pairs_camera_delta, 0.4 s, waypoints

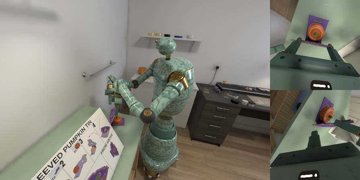R -212 110 1022, 1 97 -24, 68 -18 -71, 0. L -141 152 916, -19 89 41, 13 44 -89, 89. Base. Camera 657, 7 -90 -43

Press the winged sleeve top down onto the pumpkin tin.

R: position x=+11 y=+51 z=-65 rotation rx=-3.3 ry=-2.3 rz=-9.4 | L: position x=+23 y=+18 z=+12 rotation rx=-1.2 ry=-2.8 rz=+6.6 grip=-6 | base forward=+0 left=+0 turn_left=+0.0
